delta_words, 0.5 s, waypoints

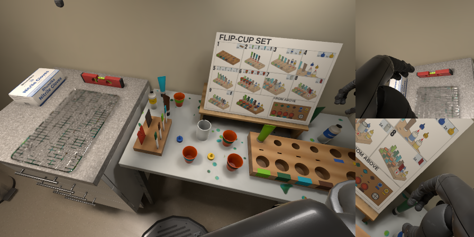R 550 387 373, -1 100 3, 2 -3 100, 28, tips 15 26 124, 24 68 126, 6 68 125, -10 40 66, -21 39 60. L -262 104 456, 0 100 0, 29 0 -96, 96, tips 15 12 123, 21 -106 124, 4 -106 125, -13 -107 122, -28 -104 102. Base. Head -17 50. Camera 618, 0 77 64, 100 0 0

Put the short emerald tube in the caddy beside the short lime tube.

R right 42 down 50 away 91 ccw 5 open 1t500500500i500500500m500500500r500500500l499500500 L left 1 down 1 away 1 tipaway 0 B500500500 E500500
